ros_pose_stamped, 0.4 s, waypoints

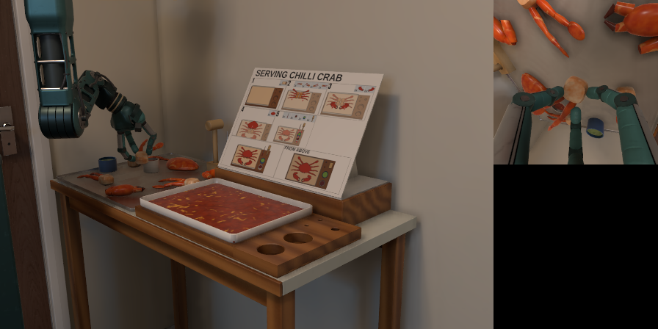R 323 236 96, 28 21 -94, -85 50 -15, 36, tips 0 -30 153, 24 14 152, -19 11 151. Base. Camera -135 -1235 434, 47 85 -25, 87 -49 -2
pose: {position: {x: 0.3229, y: 0.2363, z: 0.0958}, orientation: {x: -0.499, y: 0.848, z: 0.017, w: 0.177}}
gripper: {position: 0.0363}
thumb: {thumb_x: 0.0000, thumb_y: -0.0297, thumb_z: 0.1529}
index: {index_x: 0.0239, index_y: 0.0138, index_z: 0.1518}
middle: {middle_x: -0.0191, middle_y: 0.0110, middle_z: 0.1511}
base: {forward: 0.0000, left: 0.0000, turn_left: 0.000}

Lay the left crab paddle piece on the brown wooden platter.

pose: {position: {x: 0.3461, y: 0.2079, z: 0.1155}, orientation: {x: -0.317, y: 0.914, z: 0.093, w: 0.234}}
gripper: {position: 0.0219}
thumb: {thumb_x: 0.0010, thumb_y: -0.0137, thumb_z: 0.1469}
index: {index_x: 0.0124, index_y: -0.0009, index_z: 0.1443}
middle: {middle_x: -0.0172, middle_y: 0.0061, middle_z: 0.1498}
base: {forward: -0.0002, left: 0.0000, turn_left: 0.000}
